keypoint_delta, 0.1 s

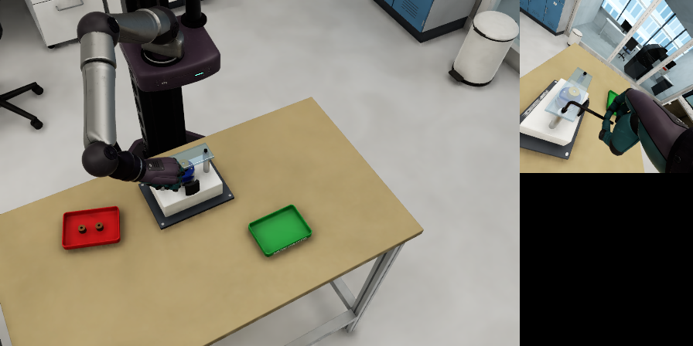R -168 1073 751, 14 99 6, 92 -15 37, 0, tips 18 38 105, 19 52 108, 7 45 62, -10 43 56, -22 41 51. Base. Camera 1255, 4 80 60, 100 -5 0

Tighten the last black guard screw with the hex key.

R497500506503500485511498488t502510495i503488492r500500500l501499501 B500500500
